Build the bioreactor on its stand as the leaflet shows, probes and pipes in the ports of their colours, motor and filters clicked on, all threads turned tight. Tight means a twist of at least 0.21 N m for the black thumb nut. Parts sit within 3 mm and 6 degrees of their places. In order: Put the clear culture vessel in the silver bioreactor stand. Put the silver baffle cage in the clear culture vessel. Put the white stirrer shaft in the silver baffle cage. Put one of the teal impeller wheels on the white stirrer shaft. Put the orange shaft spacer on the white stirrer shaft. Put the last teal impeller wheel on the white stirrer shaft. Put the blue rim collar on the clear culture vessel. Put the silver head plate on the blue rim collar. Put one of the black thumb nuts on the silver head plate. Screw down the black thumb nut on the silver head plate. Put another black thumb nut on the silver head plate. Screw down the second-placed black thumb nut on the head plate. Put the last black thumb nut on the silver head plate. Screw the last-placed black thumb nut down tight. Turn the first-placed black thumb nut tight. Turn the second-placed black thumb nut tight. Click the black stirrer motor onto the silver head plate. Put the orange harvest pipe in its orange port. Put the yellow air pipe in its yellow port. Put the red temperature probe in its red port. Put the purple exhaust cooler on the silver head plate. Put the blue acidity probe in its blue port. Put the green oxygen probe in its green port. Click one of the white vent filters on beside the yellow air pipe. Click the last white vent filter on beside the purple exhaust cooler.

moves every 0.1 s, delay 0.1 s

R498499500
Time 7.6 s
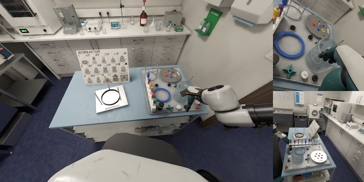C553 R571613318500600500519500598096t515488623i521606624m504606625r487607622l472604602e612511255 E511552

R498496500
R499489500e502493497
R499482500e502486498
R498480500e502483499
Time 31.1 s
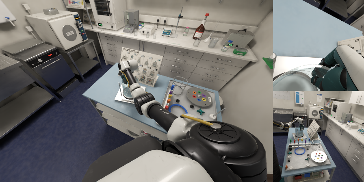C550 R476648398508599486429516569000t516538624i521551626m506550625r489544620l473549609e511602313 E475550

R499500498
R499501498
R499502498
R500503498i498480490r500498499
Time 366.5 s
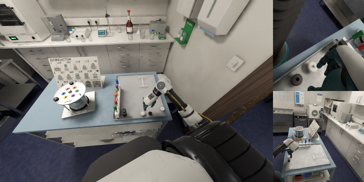C550 R524653336500600500413500452028t515517625i515576626m506544574r490540566l479539559e582617283 E475550

R510506491500497500500
R505503495
hold
R499499499
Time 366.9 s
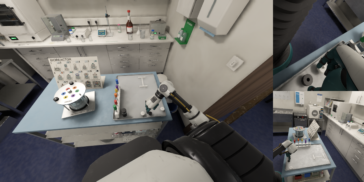C550 R528656332500600500414500448028t515517625i515576626m506544574r490540566l479539559e588613281 E475550

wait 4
R499499501
hold
hold
hold
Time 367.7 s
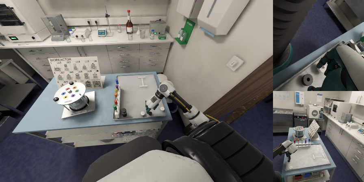C550 R528656333500600500414500448028t515517625i515576626m506544574r490540566l479539559e588613281 E475550

R499504500
R498509501
R498513501
R498514501
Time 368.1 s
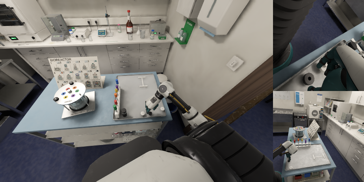C550 R528659333500600500414500448028t515517625i515576626m506544574r490540566l479539559e587615280 E475550

R499514500500499499500
R499512500
R499510500
R499508500
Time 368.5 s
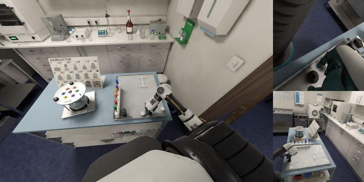C550 R528664333500600500415500448028t515517625i515576626m506544574r490540566l479539559e582619279 E475550

R499506500
R499504500
R499502500
hold
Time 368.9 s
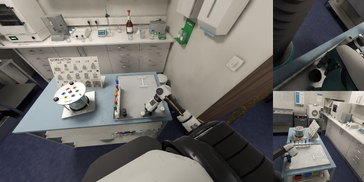C550 R528667333500600500415500448028t515517625i515576626m506544574r490540566l479539559e580620278 E475550

hold
Rt500507500i500493500
hold
Rt500506499i500493499
Rt500505499i500493499
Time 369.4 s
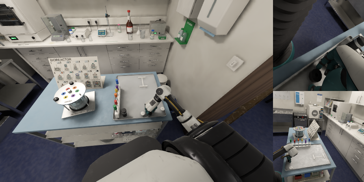C550 R528667333500600500415500448021t515522625i515571626m506544574r490540566l479539559e580620278 E475550

Rt500504500i500494500
hold
Rt500500499i500499500
Rt500505499i500495498m500500498r500500498l500501499
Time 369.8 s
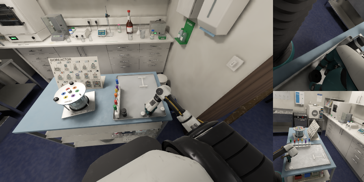C550 R528667333500600500415500448014t515526625i515566626m506544574r490540566l479539559e580620278 E475550

Rt501509498i501490497m500500497r500500497l501500497
Rt501510498i501490497m500500497l501500497
Rt501512497i502489497m500500497r500500497l501500497
Rm500500497r500500497
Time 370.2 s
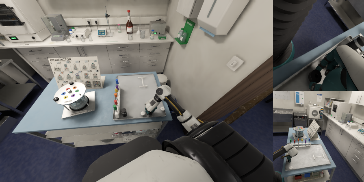C550 R528667333500600500415500448013t515526624i515565625m506544572r490540564l479539557e580620278 E475550

Ri501489497m500500497r500500497l500500498
Rm500500497r500500497l500500498
hold
Rm500500497r500500497l500501498
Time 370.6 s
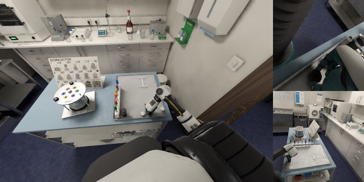C550 R528667333500600500415500448013t515527624i515565625m506544568r491540560l479539554e580620278 E475550

R499493499
R499483499m500500497r499501498
R496472504500503500500
R490465511500508500500t500511498m500501498l500501499
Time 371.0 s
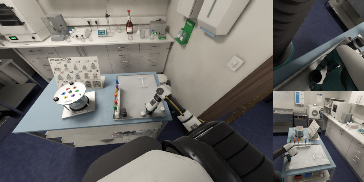C550 R528665333500600500415500448013t515527624i515565625m506544565r490540558l479540552e581619278 E475550

R481462521500514500500r500501499
R472463530500519500500
R465466537500523500500
R463468540500526500500r500502499l500501500
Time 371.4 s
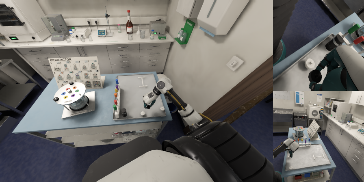C550 R522651341500600500407500463013t515527624i515565625m506545563r490541557l478541551e580617285 E475550

R463469539500526500500
R464469538500526500500
R464468539500526500500
R464469539501526500500
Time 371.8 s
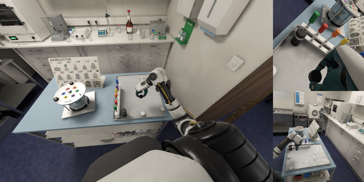C550 R507638357500600499400500499013t515527624i515565625m506545563r490543556l478542551e561621294 E475550

R465470538501525499500
R467472535501523499500
R471475531501521499500
R474477527501519499500
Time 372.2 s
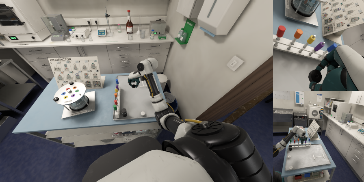C550 R494627372500600499406500533013t515527624i515565625m506545563r490543556l478542551e537619303 E475550

R478480523501516499500
R481483520501514500500
R485486516501511500500
R488489511501509500500
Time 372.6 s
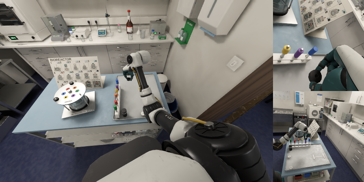C550 R485619383500600499416500554013t515527624i515565625m506545563r490543556l478542551e522613308 E475550

R492492507501505499500
hold
hold
hold
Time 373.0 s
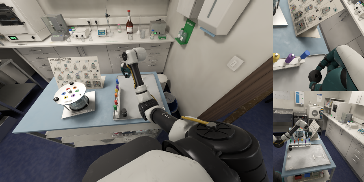C550 R481616387500600499421500561013t515527624i515565625m506545563r490543556l478542551e517610309 E475550

hold
R500498498500501500500
B500500503
B500500513
B500500526
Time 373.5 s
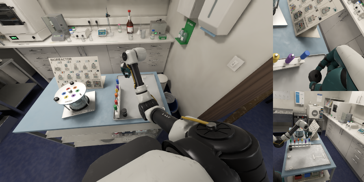C550 R481616387500600499421500561013t515527624i515565625m506545563r490543556l478542551e517610309 E475550

B500500540
B500500552
B500500561
B500500568
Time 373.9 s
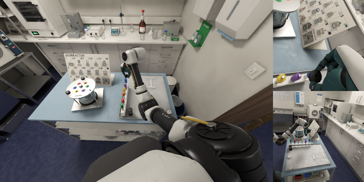C550 R481616387500600499421500561013t515527624i515565625m506545563r490543556l478542551e519610309 E475550

B500500574
B500500575
B500500575
B500500570
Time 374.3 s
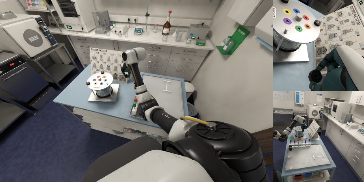C550 R481616386500600499421500561013t515527624i515565625m506545563r490543556l478542551e519610308 E475550

B500500563
B500500554
B500500543
B500500529
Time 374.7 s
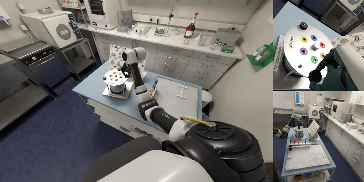C550 R481616386500600499421501561013t515527624i515565625m506545563r490543556l478542551e518610309 E475550

B500500515
hold
hold
hold
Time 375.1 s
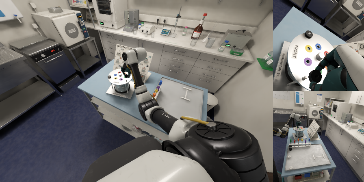C550 R482616386500600499421500561013t515527624i515565625m506545563r490543556l478542551e517610309 E475550

Rt499511497
hold
hold
R496497497
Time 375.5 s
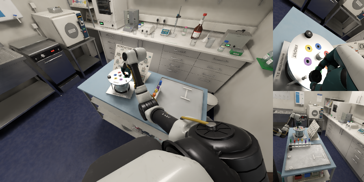C550 R481616387500600499421500561013t514527624i515565625m506545563r490543556l478542551e517610309 E475550

R494496495
R495498496
R497501497
R499502498t502511497
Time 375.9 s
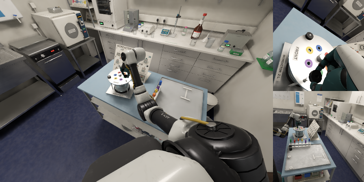C550 R480616386500600500421500561013t513527624i515565625m506545563r490543556l478542551e516610309 E475550

hold
hold
R500498499
hold
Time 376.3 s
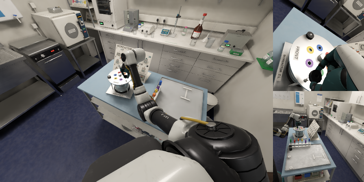C550 R480617386500600499421500561013t514527624i515565625m506545563r490543556l478542551e516610308 E475550

hold
hold
R499498498
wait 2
R500499498
R500501497501500500500
R500503497
R499504498
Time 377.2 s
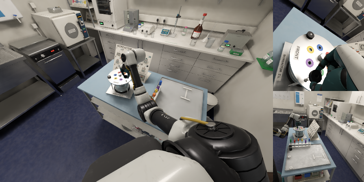C550 R480617385500600500421500561013t514527624i515565625m506545563r490543556l478542551e516611308 E475550

R499504499
R499504499
R499504499
R499504498
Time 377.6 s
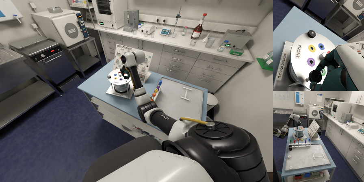C550 R480620385500600500421500561013t514527624i515565625m506545563r490543556l478542551e516612307 E475550

R500504498
R500504498
R500504499
R499504499
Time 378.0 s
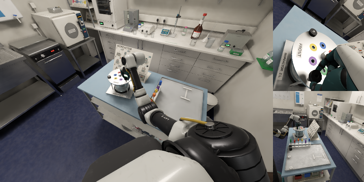C550 R480622385500600500421500561013t514527624i515565625m506545563r490543556l478542551e517613306 E475550

R499504499
R499504498
R500504498
R500504498
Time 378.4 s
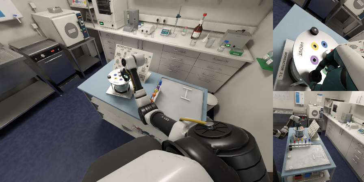C550 R480624385500600500421500561013t514527624i515565625m506545563r490543556l478542551e517613305 E475550

R500504499
R499505499
hold
R499498498
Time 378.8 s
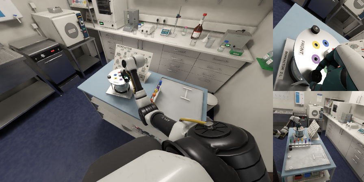C550 R480626386500600500421500561013t514527624i515565625m506545563r490543556l478542551e517614304 E475550

hold
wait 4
Rt501509498i502491498
Rt500501499i500499499m500500502r500500501l500500501
Rt500495500i500505500r500499502l500499502
